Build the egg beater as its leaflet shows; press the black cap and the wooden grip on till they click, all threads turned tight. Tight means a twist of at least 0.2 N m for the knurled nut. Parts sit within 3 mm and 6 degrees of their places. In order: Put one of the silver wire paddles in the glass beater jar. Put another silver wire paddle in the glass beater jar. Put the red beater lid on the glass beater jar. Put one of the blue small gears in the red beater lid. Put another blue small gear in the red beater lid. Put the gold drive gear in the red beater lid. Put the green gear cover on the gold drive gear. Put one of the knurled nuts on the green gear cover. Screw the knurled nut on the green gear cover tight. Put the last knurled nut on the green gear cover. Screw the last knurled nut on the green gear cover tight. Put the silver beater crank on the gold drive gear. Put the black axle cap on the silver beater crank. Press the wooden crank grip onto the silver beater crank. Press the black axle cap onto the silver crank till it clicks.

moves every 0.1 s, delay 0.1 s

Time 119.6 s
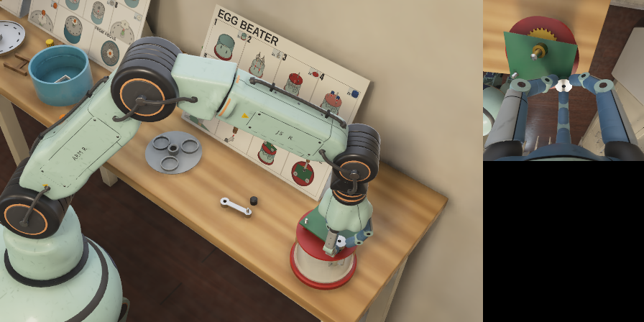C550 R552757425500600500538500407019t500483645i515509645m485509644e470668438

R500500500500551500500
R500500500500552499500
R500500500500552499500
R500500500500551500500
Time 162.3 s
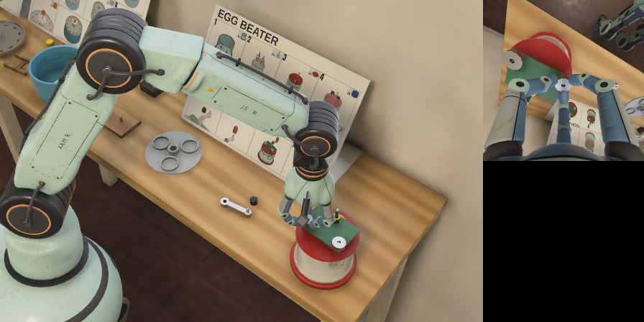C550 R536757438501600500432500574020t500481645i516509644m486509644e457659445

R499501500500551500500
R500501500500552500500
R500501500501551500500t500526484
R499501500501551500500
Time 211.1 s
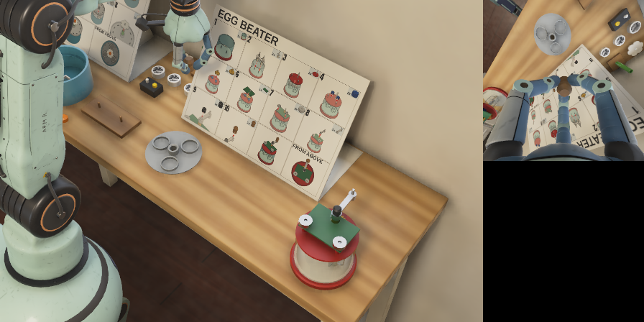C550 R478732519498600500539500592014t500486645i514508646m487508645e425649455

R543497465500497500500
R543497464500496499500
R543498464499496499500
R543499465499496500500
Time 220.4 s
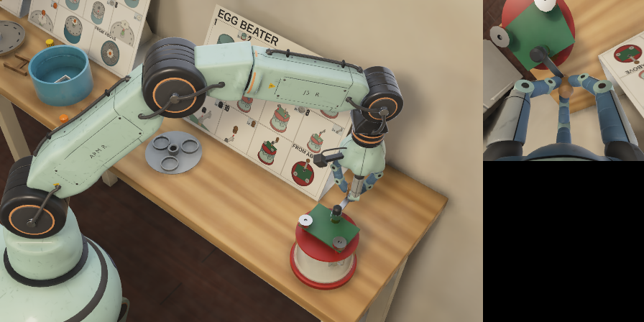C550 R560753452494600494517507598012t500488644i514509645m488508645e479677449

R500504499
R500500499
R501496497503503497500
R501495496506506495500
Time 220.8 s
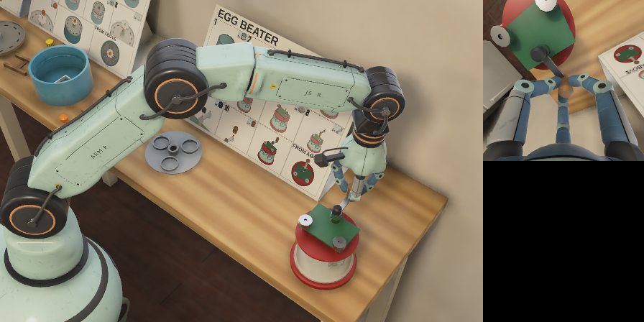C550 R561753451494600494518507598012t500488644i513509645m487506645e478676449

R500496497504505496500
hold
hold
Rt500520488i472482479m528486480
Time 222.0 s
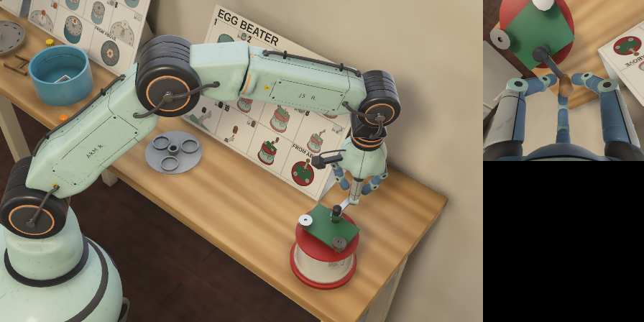C550 R561752451499600499523501597030t500478645i520513646m480511645e477674448

hold
hold
R500497500
R500493500
R500489500
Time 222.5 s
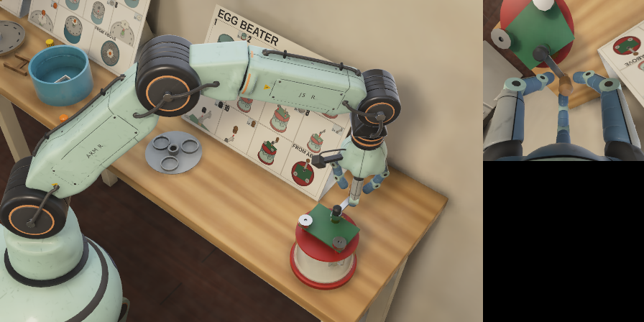C550 R561751451499600499523501597035t500475646i522513646m478512646e476674448

R500486500t500504501i496498501m503499501
R500485500
R500486499t500504500i496497500m504498500
R499488498t500506500i495497500m505497500
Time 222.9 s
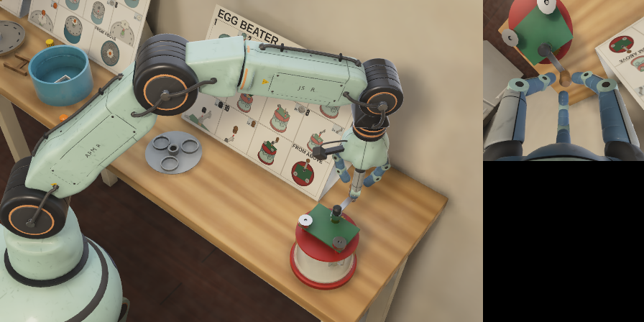C550 R561744450499600499523501597028t500479647i519511647m480511647e476673447

R496490495t500506500i495497500m505497500
R492490491t500505500i495497500
R489491487501500499500t500506500i495497500m505497500
R486494485t500506500i495497500m505497500
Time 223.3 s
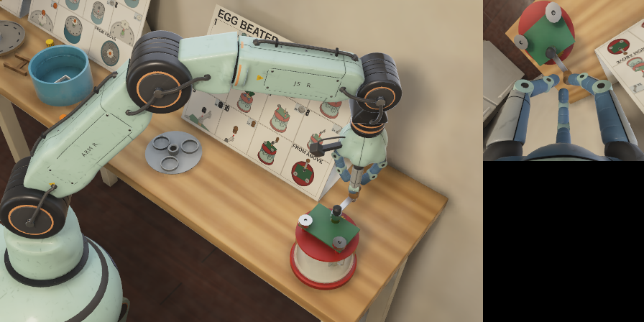C550 R558740448499600500523501597017t500484647i514508647m485509647e474671446

R485497485t500505500i495497500m505497500
R488502486t500506500i494497500m505497500
R491507489t500506500i494497500m505497500
R494511493499500499500t500506499i494497499m505497499
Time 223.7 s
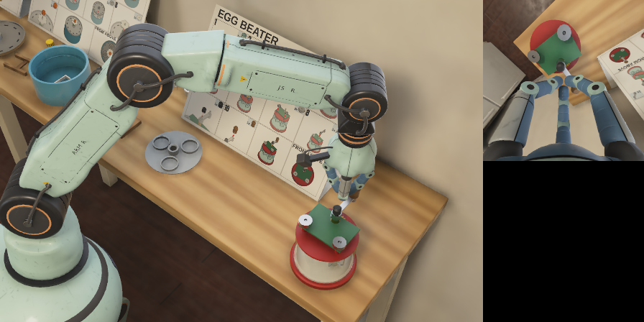C550 R553740441500600500523500597002t500492647i508505648m491505647e467665444

R496512496t500504499i496497499m505497499
R498510498500500500500t500504498i494496497m505497498
R500508500t500505498i493495496m506497497
R500507500
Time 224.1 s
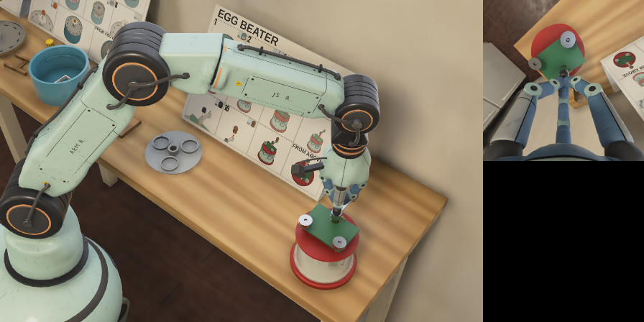C550 R551744440500600500523500597000t500493647i506504648m493504647e466665444

R500507500m505497497
R500507500
R500507500t500505497m505497497
R500508500t500508496i491494494m508495495
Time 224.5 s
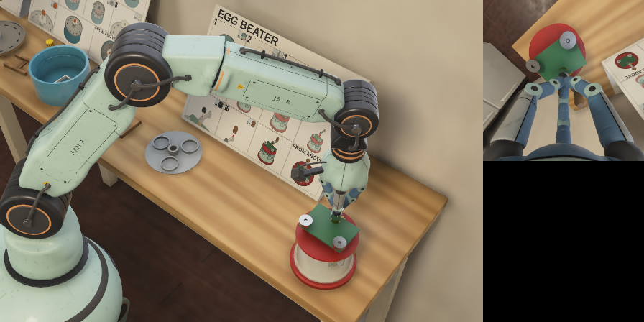C550 R551747440501600500523500597000t500494647i506504648m493504647e467665444

R501510500
R501510499
hold
hold
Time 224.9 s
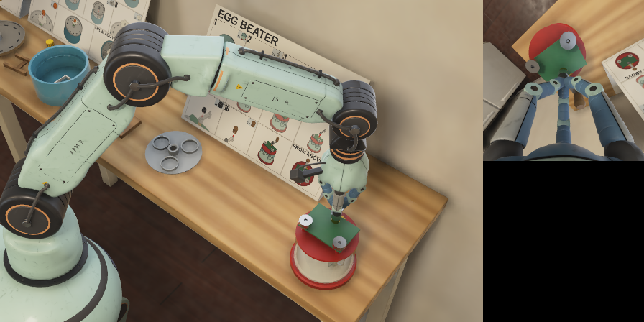C550 R551747440501600500523500597000t500494647i506505647m493505647e467665444

R501502500
R501494500t500506497i491494495
R501484500t500497499i499498498m500500498
R499476500t500481500i515508500m485508500
R499472499t500475500i525514500m475514500
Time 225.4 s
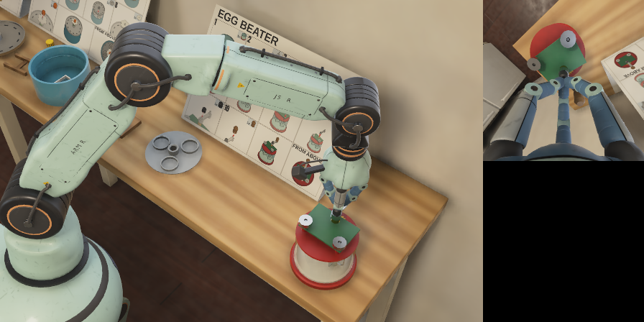C550 R552744440500600500523500597000t500494647i506504647m493504647e467665444

R499471498t500474500i525514500m476514501
R497474496t500483500m484509500
R494479494
R492483491
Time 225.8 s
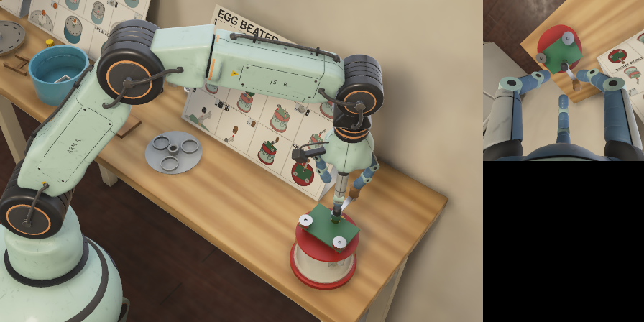C550 R551732439501600500523500597053t500466647i530517647m470518647e464663443

R491485489
R490488487
R490490487
R491491488
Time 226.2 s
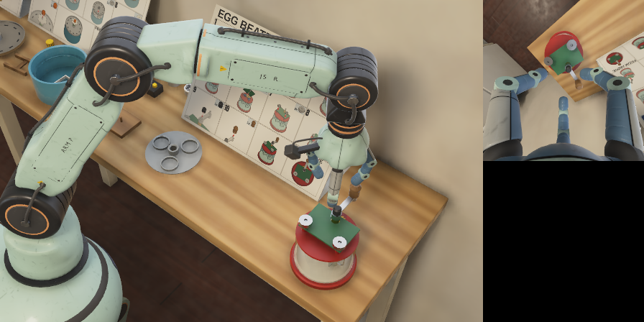C550 R546725433501600500523500597059t500462647i533519647m467519647e459660442

R492493491
R495495495
hold
hold
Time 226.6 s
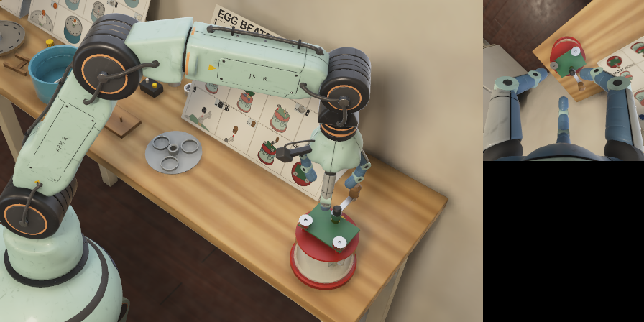C550 R544722430501600500523500597059t500462647i533519647m467519647e457659441

hold
hold
hold
hold
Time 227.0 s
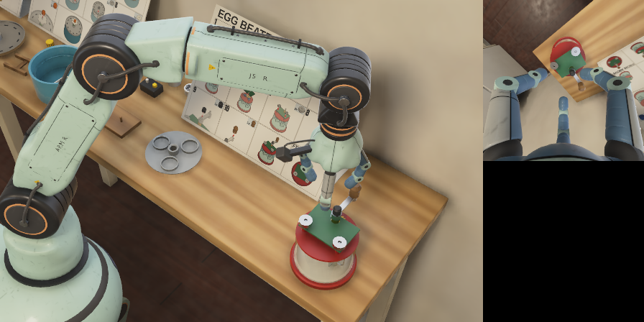C550 R544722430500600500523500597059t500462647i533519647m467519647e458659441

hold
hold
hold
hold
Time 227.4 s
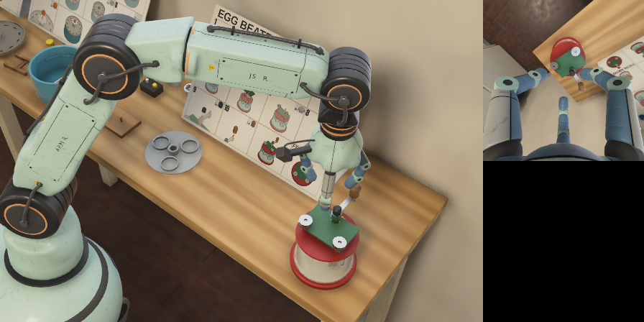C550 R544722430500600500523500597059t500462647i533519647m467519647e458659441

hold
hold
hold
hold
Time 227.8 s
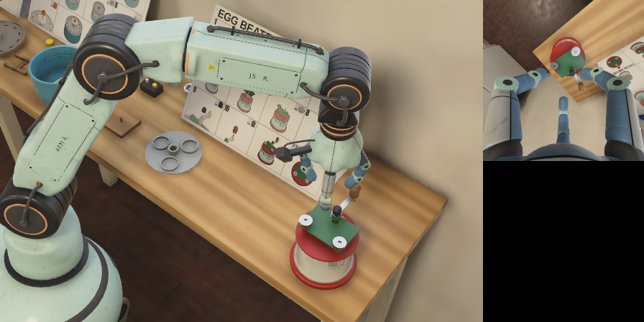C550 R544722430500600500523500597059t500462647i533519647m467519647e458659441

done
